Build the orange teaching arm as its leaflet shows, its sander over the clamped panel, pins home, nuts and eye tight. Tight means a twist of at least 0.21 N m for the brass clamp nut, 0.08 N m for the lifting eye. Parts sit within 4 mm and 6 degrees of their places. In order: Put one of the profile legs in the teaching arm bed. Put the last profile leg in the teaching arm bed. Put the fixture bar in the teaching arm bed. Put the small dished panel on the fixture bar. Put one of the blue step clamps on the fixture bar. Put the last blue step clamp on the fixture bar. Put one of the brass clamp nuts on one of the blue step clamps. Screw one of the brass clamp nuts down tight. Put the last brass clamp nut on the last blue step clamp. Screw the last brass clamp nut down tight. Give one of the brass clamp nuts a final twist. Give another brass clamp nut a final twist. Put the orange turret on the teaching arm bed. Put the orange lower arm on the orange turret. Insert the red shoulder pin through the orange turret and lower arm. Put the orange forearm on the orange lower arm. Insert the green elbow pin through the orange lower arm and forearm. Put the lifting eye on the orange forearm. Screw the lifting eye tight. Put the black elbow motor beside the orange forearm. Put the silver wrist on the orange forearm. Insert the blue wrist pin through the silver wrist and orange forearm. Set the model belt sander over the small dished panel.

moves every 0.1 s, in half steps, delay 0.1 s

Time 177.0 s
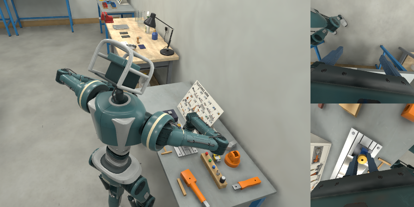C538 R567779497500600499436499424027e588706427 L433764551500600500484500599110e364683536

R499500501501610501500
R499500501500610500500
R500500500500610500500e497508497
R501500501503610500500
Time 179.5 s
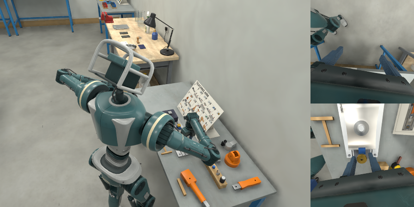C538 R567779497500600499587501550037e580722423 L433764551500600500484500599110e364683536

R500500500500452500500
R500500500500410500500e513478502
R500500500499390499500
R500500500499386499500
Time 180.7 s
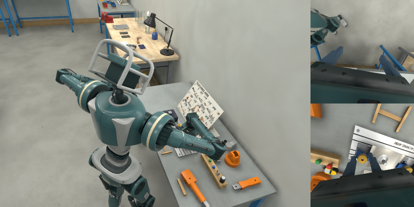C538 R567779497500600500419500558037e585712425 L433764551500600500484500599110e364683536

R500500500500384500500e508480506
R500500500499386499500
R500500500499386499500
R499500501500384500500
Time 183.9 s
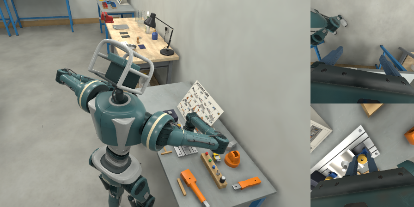C538 R567779497500600499481499402027e588704428 L433764551500600500484500599110e364683536

R499500501500538500500
R499500501500534500500
R499500501501534501500
R499500501501540501500
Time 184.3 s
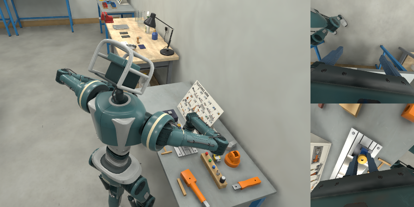C538 R567779497500600499449499414027e588706427 L433764551500600500484500599110e364683536

R499500501501564501500
R499500501500590500500e497508497
R499500501500606500500
R499500501500608500500
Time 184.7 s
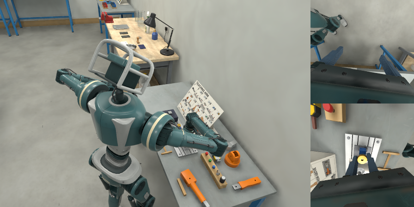C538 R567779497500600499417499445027e587707427 L433764551500600500484500599110e364683536

R501500501503608500500
R501500501503608500500e496510496
R501500501500608500500
R501500501500608500500
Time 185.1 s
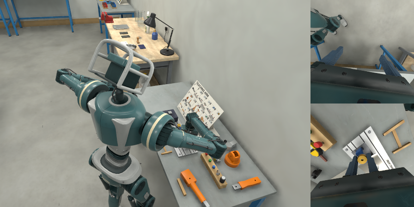C538 R567779497500600499402500519027e586710426 L433764551500600500484500599110e364683536

R501500501501608501500
R501500501503608500500
R501500501503608500500e494512497
R501500501501608501500
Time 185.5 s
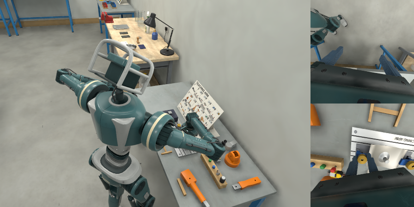C538 R567779497500600499452501588027e584714425 L433764551500600500484500599110e364683536

R501500501501608501500
R501500501501610501500
R503500500501608499500
R503500500501608499500e492514494
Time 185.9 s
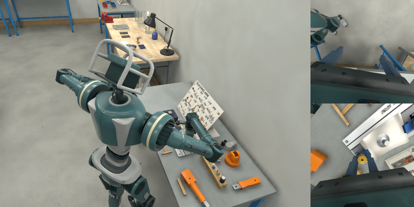C538 R567779497500600499518501598027e583717424 L433764551500600500484500599110e364683536

R503500500501608499500
R503500500503600500500
R501500499503564500500
R501500499501524499500
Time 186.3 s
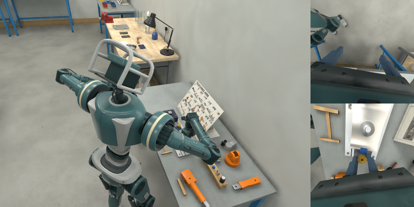C538 R567779497500600499581501559027e580721423 L433764551500600500484500599110e364683536

hold
R501500499499500499500
hold
hold
R501500499500500500514
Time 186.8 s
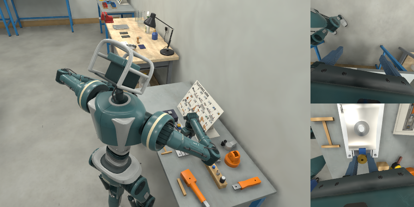C538 R567779497500600499587501549027e580721423 L433764551500600500484500599110e364683536

R501500499500500500510
hold
hold
R499500501500492500500
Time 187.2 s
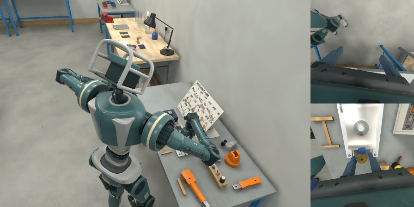C538 R567779497500600499587501549037e580721423 L433764551500600500484500599110e364683536

R499500501500454500500
R500500500500410500500
R501500499499388499500e515476505
R500500500499384499500
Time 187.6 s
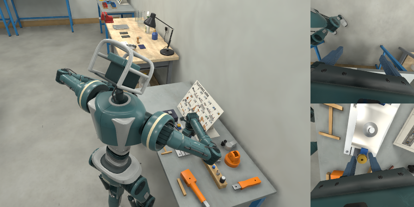C538 R567779497500600499559501581037e581720423 L433764551500600500484500599110e364683536

R499500501500384500500
R500500500500384500500
R500500500500384500500
R500500500500384500500e511478506
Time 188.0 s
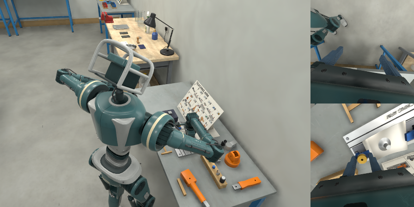C538 R567779497500600500470500595037e584715424 L433764551500600500484500599110e364683536

R500500500500384500500
R500500500499384499500
R500500500499384499500
R500500500499384499500
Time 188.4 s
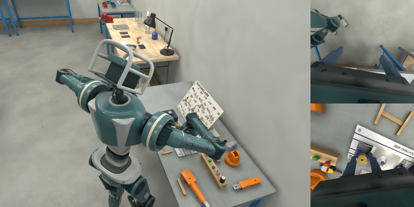C538 R567780497500600499414500551037e585712425 L433764551500600500484500599110e364683536

R500498500500382500500e508478506
R500500500500382500500
R500500500500384500500
R500500500499386499500
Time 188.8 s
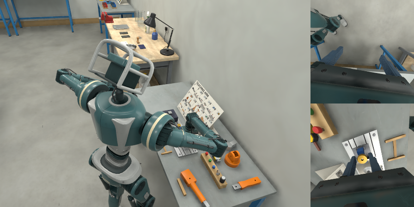C538 R567779497500600500405500470037e587708426 L433764551500600500484500599110e364683536

R500500500499384499500
R499500501500384500500
R500500500500384500500
R500500500500384500500e505482506
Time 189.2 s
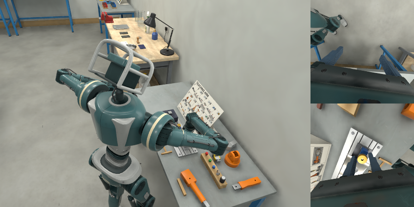C538 R567780497500600499459499409037e588706427 L433764551500600500484500599110e364683536

R500500500499384499500
R500500500500392500500
R500500500500428500500
hold
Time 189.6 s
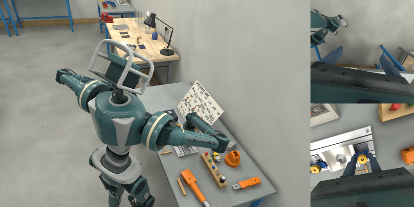C538 R567780497499600499535499406037e589703428 L433764551500600500484500599110e364683536

hold
R500500500500500500463
hold
hold
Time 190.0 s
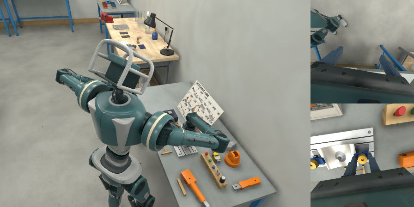C538 R567779497500600499540499408028e589702428 L433764551500600500484500599110e364683536

hold
R500500500500508500500
R500500500500548500500
R500500500500590500500
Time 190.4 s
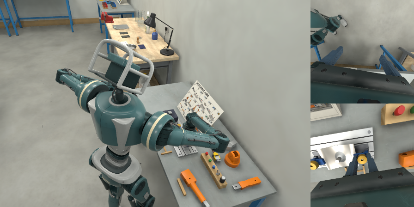C538 R567779497500600499527499404027e588703428 L433764551500600500484500599110e364683536

R499500501500610500500e497508497
R499500501501614501500
R499500501501616501500
R499500501501616501500
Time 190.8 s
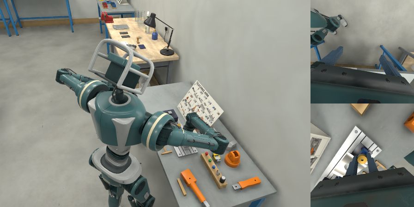C538 R567779497500600499458499409027e588704428 L433764551500600500484500599110e364683536

R499500501500616500500
R499500501500616500500e497510497
R499500501501616501500
R500500503503612500500
